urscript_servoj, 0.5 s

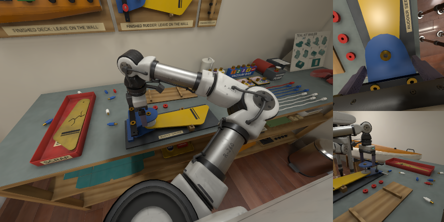R joints 68 104 -69 123 -66 99 -30, 609 -21 109, 0 0 -100, -100 1 0, 103. Torso joints 540. Base. Camera 248 -23 474, 68 -20 -71, -29 -96 0
servoj([1.1855, 1.8234, -1.2055, 2.1413, -1.1587, 1.7293, -0.5274])
rq_move(17)
set_torso([0.540])
set_base([0.000, 0.000, 0.0000])

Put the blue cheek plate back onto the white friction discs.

servoj([1.1901, 1.7925, -1.2550, 2.1751, -1.2074, 1.6955, -0.5192])
rq_move(40)
set_base([0.000, 0.000, -0.0002])
